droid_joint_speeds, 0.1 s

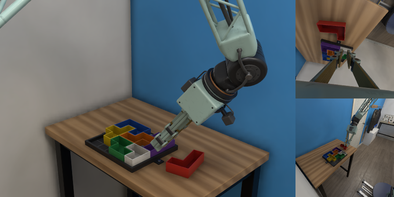R joints 5 50 97 46 57 -140, 805 140 102, -13 62 -78, -98 -20 1, 19. Torso joints 167. Camera 127 -513 607, 64 67 -37, 72 -69 0

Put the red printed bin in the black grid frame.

[0.10, 0.12, -0.26, -0.22, 0.18, 0.03, 0.89, 0.000]
